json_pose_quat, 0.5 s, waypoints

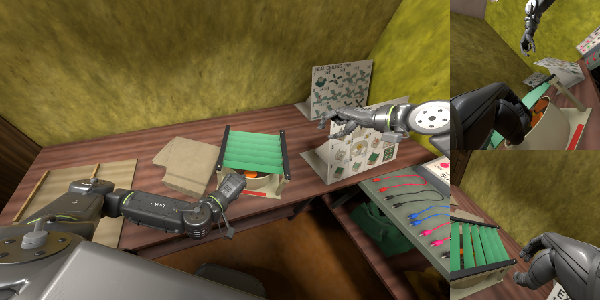R 557 -195 1091, 13 31 -94, 68 66 31, 25, tips 13 20 104, 20 58 105, 6 58 105, -9 34 55, -18 33 50. L 399 20 937, 59 -29 -75, -67 34 -66, 0, tips 18 -37 67, 15 -38 104, 5 -37 63, -8 -34 55, -19 -32 50. Base. Head 14 49. Camera 128 19 1416, 64 16 -75, 25 -97 0
{"right": {"position": [0.557, -0.195, 1.091], "rotation": [0.001, 0.375, 0.911, 0.171], "gripper": 0.025, "thumb": [0.013, 0.020, 0.104], "index": [0.020, 0.058, 0.105], "middle": [0.006, 0.058, 0.105], "ring": [-0.009, 0.034, 0.055], "little": [-0.018, 0.033, 0.050]}, "left": {"position": [0.399, 0.020, 0.937], "rotation": [0.187, -0.492, 0.795, -0.301], "gripper": 0.000, "thumb": [0.018, -0.037, 0.067], "index": [0.015, -0.038, 0.104], "middle": [0.005, -0.037, 0.063], "ring": [-0.008, -0.034, 0.055], "little": [-0.019, -0.032, 0.050]}, "base": [0.000, 0.000, 0.000], "head": [0.248, 0.850]}

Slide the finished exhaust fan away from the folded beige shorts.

{"right": {"position": [0.557, -0.196, 1.090], "gripper": 0.026, "index": [0.020, 0.059, 0.105], "little": [-0.018, 0.033, 0.049]}, "left": {"position": [0.429, 0.019, 0.862], "rotation": [0.217, -0.516, 0.767, -0.314], "thumb": [0.018, -0.038, 0.068], "index": [0.015, -0.039, 0.104], "middle": [0.005, -0.036, 0.063]}, "head": [0.246, 0.849]}
